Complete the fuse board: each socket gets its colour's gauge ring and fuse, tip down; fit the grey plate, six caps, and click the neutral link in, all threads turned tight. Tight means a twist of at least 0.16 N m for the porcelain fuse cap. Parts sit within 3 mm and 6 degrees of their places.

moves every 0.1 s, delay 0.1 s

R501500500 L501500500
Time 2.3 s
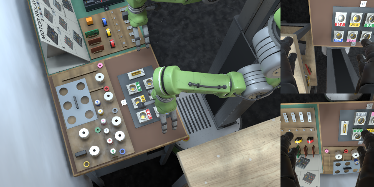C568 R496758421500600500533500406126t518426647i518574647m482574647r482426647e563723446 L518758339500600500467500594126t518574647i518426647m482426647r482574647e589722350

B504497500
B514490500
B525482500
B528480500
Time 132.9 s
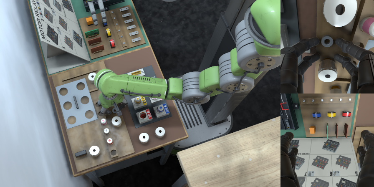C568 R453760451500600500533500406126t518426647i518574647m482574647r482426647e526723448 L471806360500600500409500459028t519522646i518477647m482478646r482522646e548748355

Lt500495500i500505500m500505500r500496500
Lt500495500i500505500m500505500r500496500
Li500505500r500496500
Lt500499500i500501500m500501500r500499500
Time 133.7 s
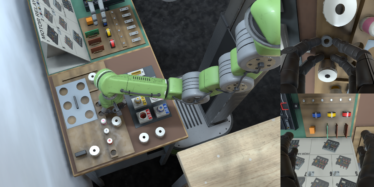C568 R453760451500600500533500406126t518426647i518574647m482574647r482426647e526723448 L471807360500600500409500459018t519516646i518481646m482489644r482513644e548748355

L502500500
hold
L502499500
L502493500
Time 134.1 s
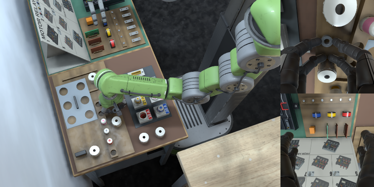C568 R453760451500600500533500406126t518426647i518574647m482574647r482426647e526723448 L471807360500600500409500459018t519516646i518482646m482491644r482509644e548748355

L501484500
L500470500
L502461501
L508464506
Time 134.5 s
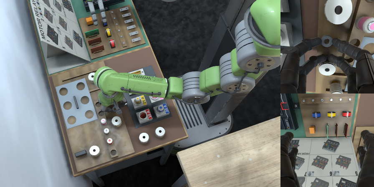C568 R453760451500600500533500406126t518426647i518574647m482574647r482426647e526723448 L471798360500600500409500459018t519516646i518482646m482492644r482509644e548746356

L516473513500499499500
L529483524500498499500
L539491532500497500500
L545497536500497500500
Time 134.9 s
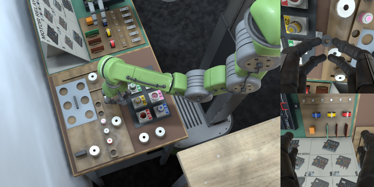C568 R453760451500600500533500406126t518426647i518574647m482574647r482426647e526723448 L480788367499600500410500457018t519516646i518482646m482492644r482509644e556746357

L547499538500497499500
L546502538500497499500
L543506535500497499500
L534513527501498499500
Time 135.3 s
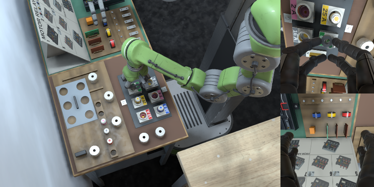C568 R453760451500600500533500406126t518426647i518574647m482574647r482426647e526723448 L499788383499600499412499453018t519516646i518482646m482492644r482509644e569748357

L524519518501498499500
L513520510
L505517504
L501510500
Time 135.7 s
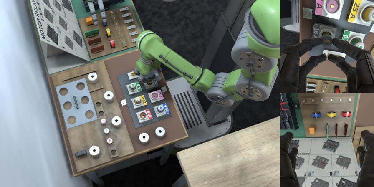C568 R453760451500600500533500406126t518426647i518574647m482574647r482426647e526723448 L507795390500600499413499451018t519516646i518482646m482492644r482509644e574751355

hold
hold
hold
hold
L501502500
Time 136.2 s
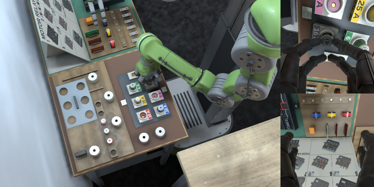C568 R453760451500600500533500406126t518426647i518574647m482574647r482426647e526723448 L507797390500600500413500451018t519516646i518482646m482492644r482509644e574751355

L501504501
L501504500
L501502500
hold
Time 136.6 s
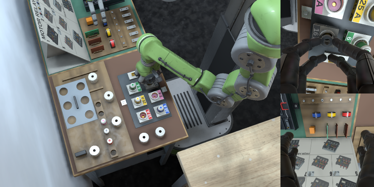C568 R453760451500600500533500406126t518426647i518574647m482574647r482426647e526723448 L507798390500600500413500451018t519516646i518482646m482492644r482509644e574751355

hold
hold
Lt500497499i500505499
Lt500499500i500501500
Lt500501500i500499500m500499500r500501500
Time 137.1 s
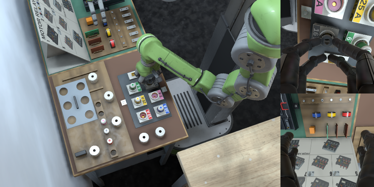C568 R453760451500600500533500406126t518426647i518574647m482574647r482426647e526723448 L507798390500600500413500451019t519516647i518481647m482492644r482509644e574752355

Lt500502500i500498500m500498500r500502500
Lt500502499m500497500r500503500
Lt500503499i500497499m500496500r500504500
Lt500505500i500496500m500490502r500509502
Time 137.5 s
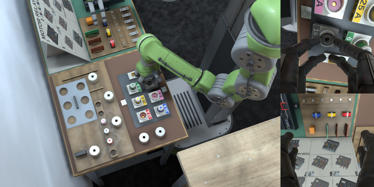C568 R453760451500600500533500406126t518426647i518574647m482574647r482426647e526723448 L507798390500600500413500451024t519519646i518479647m482489643r482511644e574752355

Li500497500m500490502r500510502
Li500499500m500491502r500509502
Lm500494501
Lm500496501r500503501
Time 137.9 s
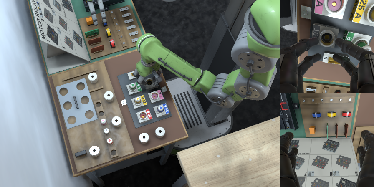C568 R453760451500600500533500406126t518426647i518574647m482574647r482426647e526723448 L507798390500600500413500451030t519523646i518476646m482479646r482521646e574752355

hold
hold
L501493500
L500485499
L496477495
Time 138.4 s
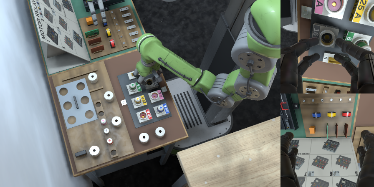C568 R453760451500600500533500406126t518426647i518574647m482574647r482426647e526723448 L507796390500600500413500451030t519523646i518477646m482477646r482523647e573751355

L490474488500498500500
L477480477500497500500
L466489467500496499500
L460495462500496499500
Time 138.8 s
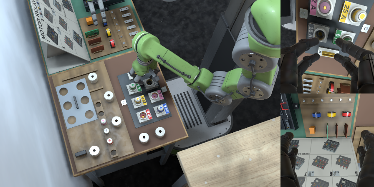C568 R453760451499600500533500406126t518426647i518574647m482574647r482426647e526723448 L500788383500600500414500449030t519523646i518477646m482477646r482523647e567748357

L458498460499496500500
L459499459499496501500
L459499459499496501500
L459500459499496501500
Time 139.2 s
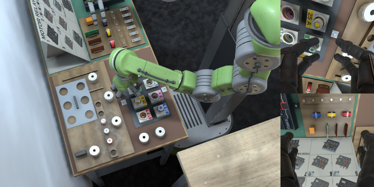C568 R453760451500600500533500406126t518426647i518574647m482574647r482426647e526723448 L482787366501600501417501444030t519523646i518477646m482477646r482523647e553745356

L459501460499496501500
L461504462499496501500
L466508467499496501500
L478511478500497502500
